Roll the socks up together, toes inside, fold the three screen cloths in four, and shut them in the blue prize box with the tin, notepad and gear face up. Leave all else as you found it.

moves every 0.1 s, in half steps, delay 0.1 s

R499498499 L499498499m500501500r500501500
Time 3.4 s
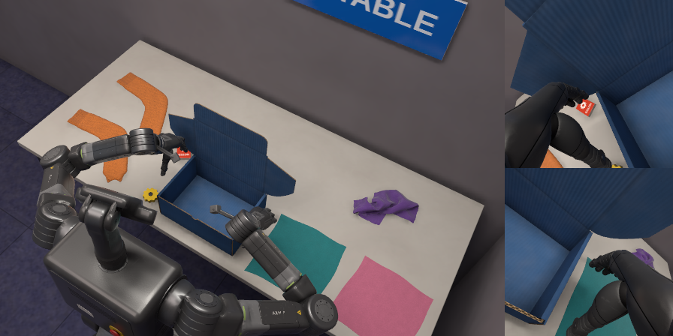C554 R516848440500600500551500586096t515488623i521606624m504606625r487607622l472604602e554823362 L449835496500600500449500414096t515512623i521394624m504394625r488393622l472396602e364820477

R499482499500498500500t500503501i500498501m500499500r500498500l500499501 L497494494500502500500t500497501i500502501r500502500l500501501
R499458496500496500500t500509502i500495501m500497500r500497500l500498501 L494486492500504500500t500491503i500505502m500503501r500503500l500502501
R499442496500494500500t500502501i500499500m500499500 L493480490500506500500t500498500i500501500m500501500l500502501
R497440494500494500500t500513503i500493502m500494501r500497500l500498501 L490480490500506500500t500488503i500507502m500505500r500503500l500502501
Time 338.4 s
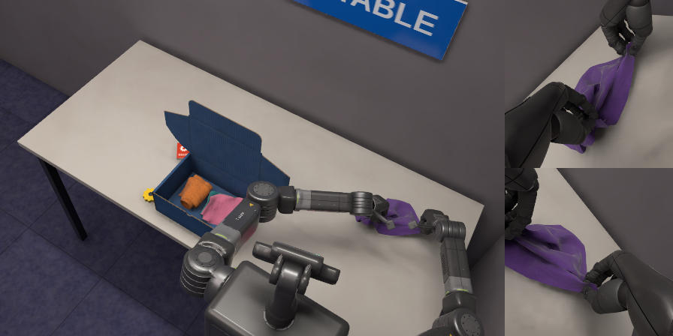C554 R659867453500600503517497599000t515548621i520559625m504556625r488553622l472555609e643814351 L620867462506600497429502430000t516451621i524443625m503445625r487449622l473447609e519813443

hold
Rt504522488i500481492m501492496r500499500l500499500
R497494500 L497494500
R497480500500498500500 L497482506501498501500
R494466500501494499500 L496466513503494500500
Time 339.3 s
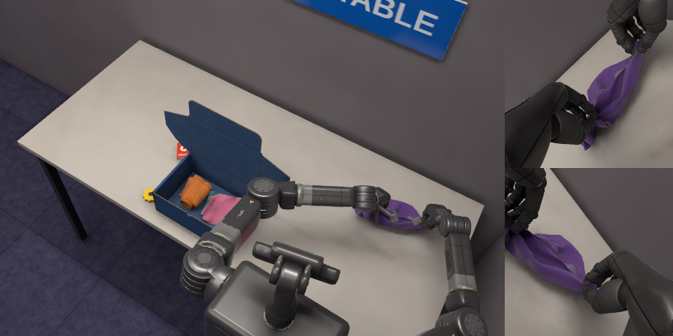C554 R658857454500600504511496599000t516548621i521559626m504556625r488552622l472554609e645810351 L619858466505600500433504426000t516451621i524443625m503445625r487449622l473447609e520808445

R493454501500494500500 L494454514503494503500
R494452503501492499500t503522488e504476504 L494454514503494503500
R494452503503492500500 L494452514504492501500
R493452501 L493452513504494501500
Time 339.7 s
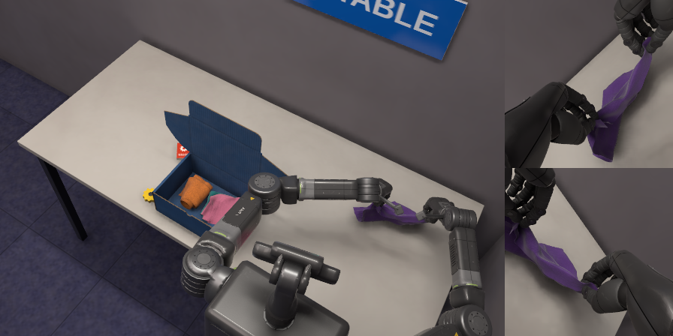C554 R658848455500600505506495600000t516549621i524558625m505556625r488552622l472554609e646806351 L618849469503600503437504423000t516450621i524443625m503445625r487449622l473447609e521803445

R492454503 L493450513503498500500e500470506
R492450503503502500500 L492452514503502500500
R490450504503504500500 L492450514501506499500
R492448503503506500500 L493450513501506499500
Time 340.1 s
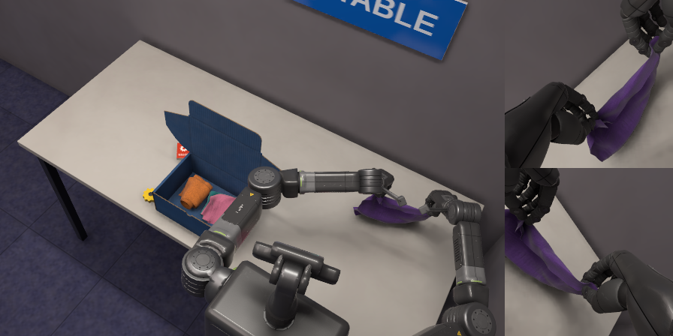C554 R657839455500600506507494600000t516549621i524558625m505556625r488552622l472554609e646803352 L617839472504600504436506423000t516450621i524443625m503445625r487449622l473447609e520798447

R490448504501506499500 L493448513503506497500
R492448503501506499500 L493448513503506497500
R490446504503506500500 L492446514501506499500
R490446504503506500500 L490448513501506499500
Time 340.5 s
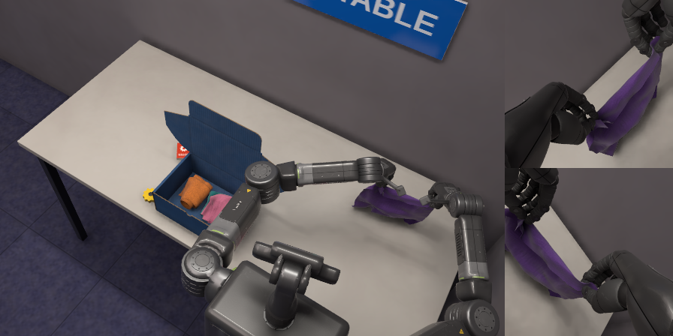C554 R655829456501600508511492599000t516549621i524558625m505556625r488552622l472554609e647798352 L616829475505600506433508426000t516450621i524443625m503445625r487449622l473447609e518793448

R489446506501506499500 L492446511
R489446506501506499500e499470510 L492446511501504499500e493470501
R487444504503506500500 L492444511503506497500
R489446503503504500500 L492446511503506497500
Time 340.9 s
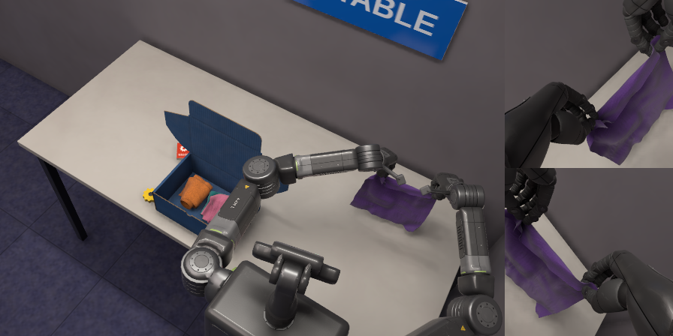C554 R654818458501600509516491598000t516549621i524558625m505556625r488552622l472554609e647793354 L615818477506600507430509429000t516450621i524443625m503445625r487449622l473447609e517788449

R492464503 L494466506
L494486503
hold
hold
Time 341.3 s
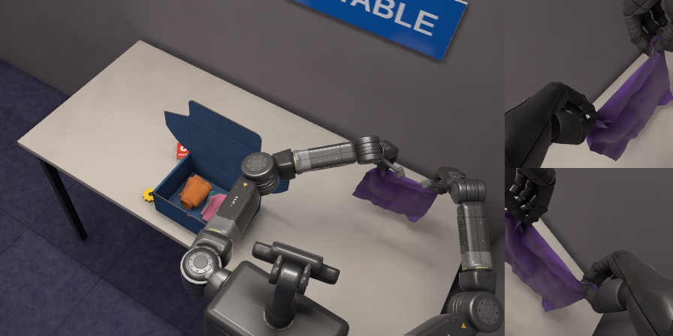C554 R653814458501599510516490598000t516549621i524558625m505556625r488552622l472554609e646791355 L615814478507599507429510430000t516450621i524443625m503445625r487449622l473447609e517786449

L499498499
hold
hold
hold
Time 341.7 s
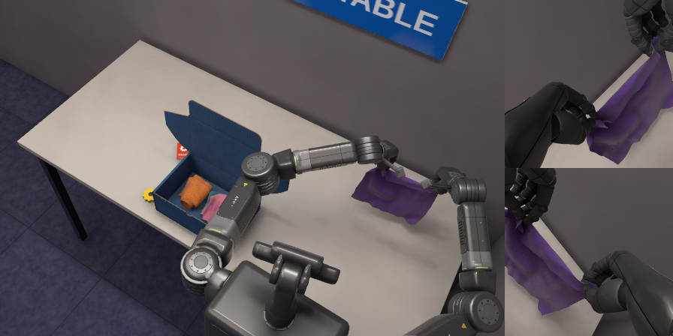C554 R653814458501599510516490598000t516549621i524558625m505556625r488552622l472554609e646791355 L615814478507599507429510430000t516450621i524443625m503445625r487449622l473447609e517786449

hold
hold
hold
hold
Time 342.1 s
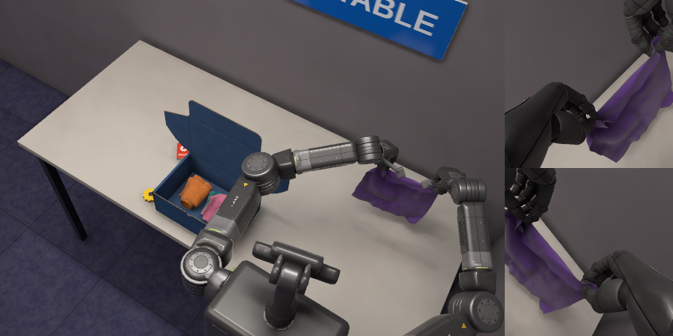C554 R653814458501599510516490598000t516549621i524558625m505556625r488552622l472554609e646791355 L615814478507599507429510430000t516450621i524443625m503445625r487449622l473447609e517786449

hold
hold
hold
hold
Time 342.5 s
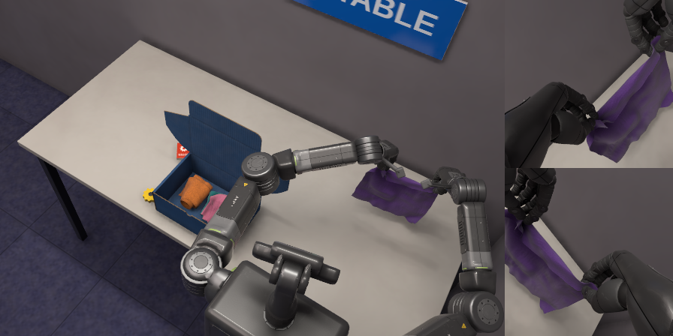C554 R653814458501599510516490598000t516549621i524558625m505556625r488552622l472554609e646791355 L615814478507599507429510430000t516450621i524443625m503445625r487449622l473447609e517786449

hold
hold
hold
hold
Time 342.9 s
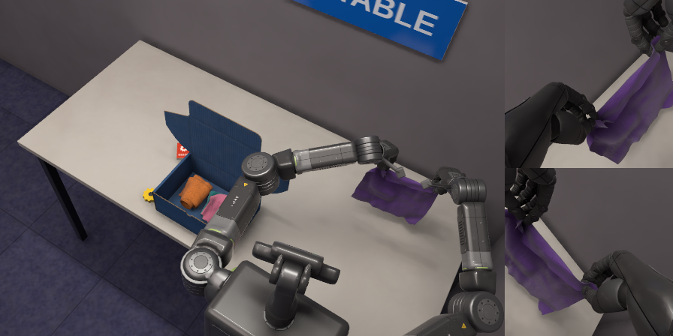C554 R653814458501599510516490598000t516549621i524558625m505556625r488552622l472554609e646791355 L615814478507599507429510430000t516450621i524443625m503445625r487449622l473447609e517786449

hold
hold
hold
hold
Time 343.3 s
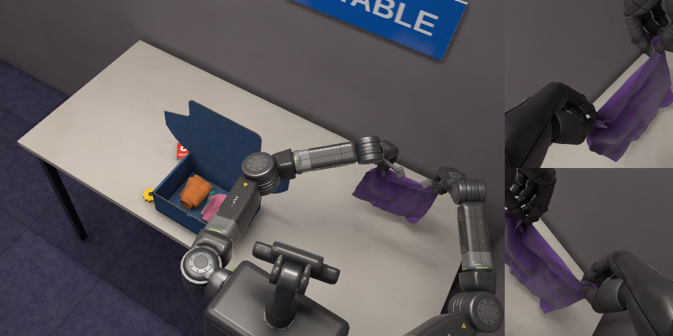C554 R653814458501599510516490598000t516549621i524558625m505556625r488552622l472554609e646791355 L615814478507599507429510430000t516450621i524443625m503445625r487449622l473447609e517786449

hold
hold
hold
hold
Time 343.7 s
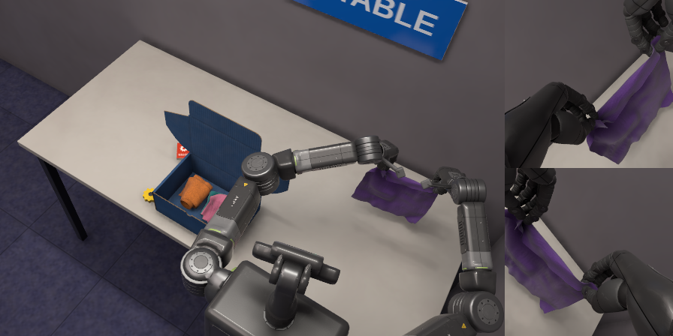C554 R653814458501599510516490598000t516549621i524558625m505556625r488552622l472554609e646791355 L615814478507599507429510430000t516450621i524443625m503445625r487449622l473447609e517786449

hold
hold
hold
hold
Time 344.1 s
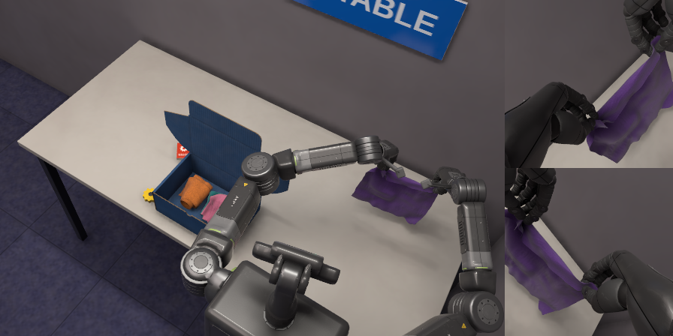C554 R653814458501599510516490598000t516549621i524558625m505556625r488552622l472554609e646791355 L615814478507599507429510430000t516450621i524443625m503445625r487449622l473447609e517786449

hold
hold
B496503497
B488511489
R492494497501502499500 B478522479
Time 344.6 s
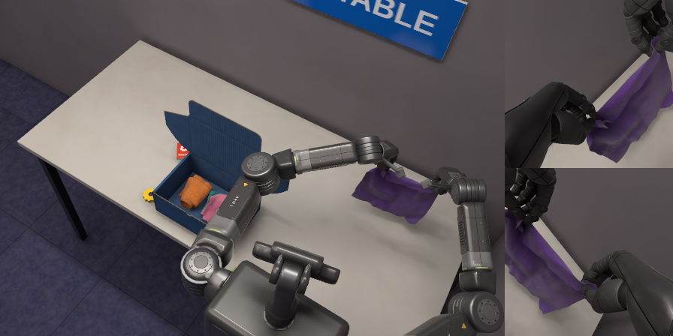C554 R653814457501600510517490598000t516549621i524558625m505556625r488552622l472554609e644791352 L615814478507600507429510430000t516450621i524443625m503445625r487449622l473447609e515786449

B469531470
B462537465
B459541462
B458542460
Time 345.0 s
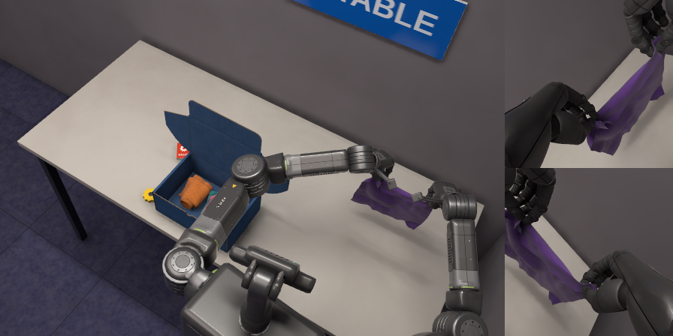C554 R642813440503599510527489596000t516549621i524558625m505556625r488552622l472554609e623791335 L606813464508599507423510437000t516450621i524443625m503445625r487449622l473447609e504786445

B460540461
B465535466
B473527474
B481518482
